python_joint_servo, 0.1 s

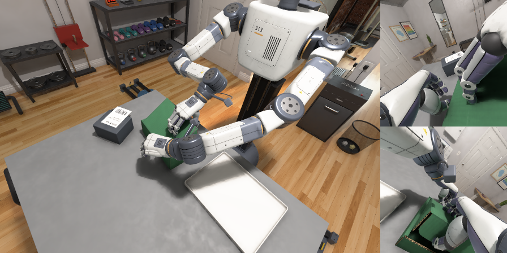R joints 57 15 -68 101 12 -95 73, 590 -3 123, 20 -2 -98, 97 -13 20, 72, tips 14 4 124, 20 91 125, 4 91 125, -13 88 122, -26 85 110. L joints 71 7 -73 32 -60 52 126, 712 -32 80, -8 -38 -92, -50 81 -29, 16, tips 15 -31 125, 21 -62 125, 4 -62 125, -13 -63 122, -28 -65 109. Torso joints 706. Base. Camera 930 329 655, -51 -45 -73, -72 69 8
right.servo_j([0.996, 0.262, -1.183, 1.764, 0.208, -1.664, 1.277])
right.gripper.move(0.072)
right.move_thumb(0.014, 0.004, 0.124)
right.move_index(0.020, 0.091, 0.125)
right.move_middle(0.004, 0.091, 0.125)
right.move_ring(-0.013, 0.088, 0.122)
right.move_little(-0.026, 0.085, 0.110)
left.servo_j([1.238, 0.116, -1.274, 0.556, -1.040, 0.904, 2.195])
left.gripper.move(0.016)
left.move_thumb(0.015, -0.031, 0.125)
left.move_index(0.021, -0.062, 0.125)
left.move_middle(0.004, -0.062, 0.125)
left.move_ring(-0.013, -0.063, 0.122)
left.move_little(-0.028, -0.065, 0.109)
torso.move(0.706)
base.move(0.000, 0.000, 0.000)

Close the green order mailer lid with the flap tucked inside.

right.servo_j([0.986, 0.264, -1.206, 1.763, 0.215, -1.660, 1.297])
right.gripper.move(0.060)
right.move_thumb(0.015, 0.006, 0.124)
right.move_index(0.021, 0.090, 0.125)
right.move_middle(0.004, 0.090, 0.125)
right.move_ring(-0.012, 0.088, 0.122)
right.move_little(-0.027, 0.088, 0.109)
left.servo_j([1.233, 0.115, -1.269, 0.548, -1.036, 0.905, 2.188])
left.gripper.move(0.022)
left.move_thumb(0.015, -0.025, 0.126)
left.move_index(0.021, -0.063, 0.125)
left.move_ring(-0.013, -0.062, 0.121)
